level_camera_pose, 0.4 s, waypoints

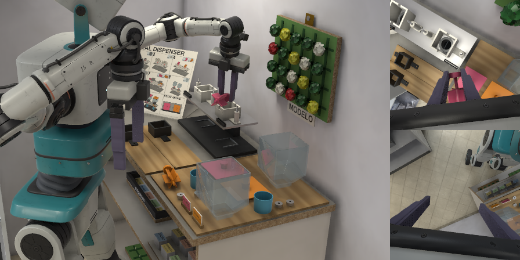R -133 527 1086, 0 100 0, 18 0 98, 128. L 122 659 1793, -1 98 21, 88 11 -45, 30. Base. Camera 908, 1 40 92, 100 -2 0
R467632521500600500518500598128 L531665698499598521588511455030 B500500500

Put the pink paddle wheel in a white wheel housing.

L531665698499598521588511454000 B500500507
